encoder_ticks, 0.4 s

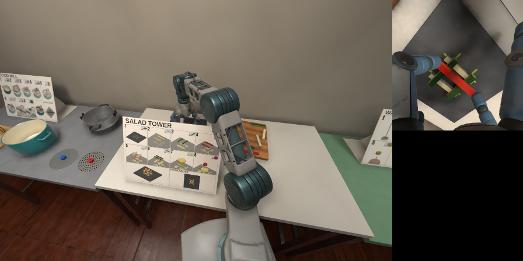R joints 12 -33 38 69 0 73 -51, 663 139 77, -1 -1 -100, 30 95 -1, 79, tips 0 -49 157, 115 0 146, 0 49 157, -107 0 150. Torso joints 594. Base. Camera 21 154 669, 70 -8 -71, -12 -99 0
2179,1672,2483,2835,2053,2880,1462,79,0,-49,157,115,0,146,0,49,157,-107,0,150,594,0,0,2048

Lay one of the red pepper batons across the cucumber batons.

2178,1666,2506,2853,2048,2832,1474,65,0,-47,157,115,0,146,0,46,157,-107,0,150,594,0,0,2048
